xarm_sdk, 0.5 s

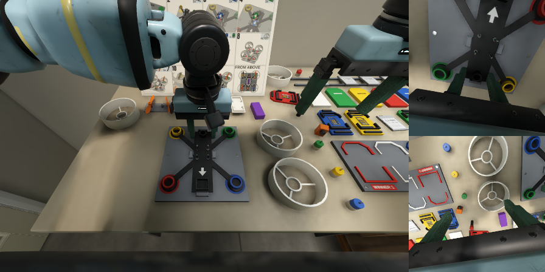R 443 -242 134, 0 1 -100, -1 100 1, 110. L 470 5 21, 0 0 -100, 0 100 0, 43. Base. Head 0 52. Camera 229 0 317, 62 0 -79, 0 -100 0
right.set_servo_cartesian([442.5, -242.4, 134.5, 179.5, -0.1, -179.3])
right.set_gripper_position(850)
left.set_servo_cartesian([469.8, 4.5, 21.4, 179.9, 0.2, -179.9])
left.set_gripper_position(330)
base.move(0.0, 0.0, 0.0)
head.move(0.1, 51.9)

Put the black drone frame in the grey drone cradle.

right.set_servo_cartesian([442.7, -242.4, 134.4, 179.5, -0.1, -179.3])
left.set_servo_cartesian([469.9, 4.5, 20.7, 179.9, 0.2, -179.4])
left.set_gripper_position(442)
